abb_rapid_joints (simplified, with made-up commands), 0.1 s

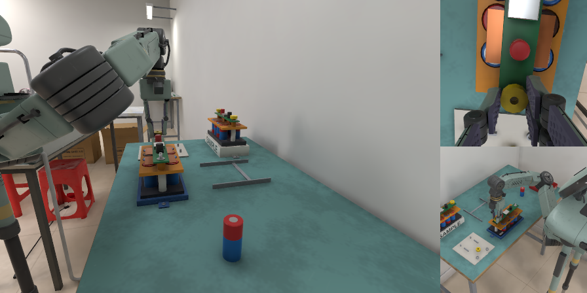R joints 50 108 -60 119 121 -106 -17, 564 90 131, 0 0 -100, -100 -9 0, 25. Torso joints 517. Camera 550 -599 284, 29 91 -29, 96 -29 2
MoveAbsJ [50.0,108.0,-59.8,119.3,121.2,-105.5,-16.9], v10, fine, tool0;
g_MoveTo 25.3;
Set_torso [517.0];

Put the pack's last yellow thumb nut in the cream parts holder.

MoveAbsJ [49.3,107.4,-59.8,119.2,121.0,-106.2,-46.4], v30, fine, tool0;
g_MoveTo 20.5;
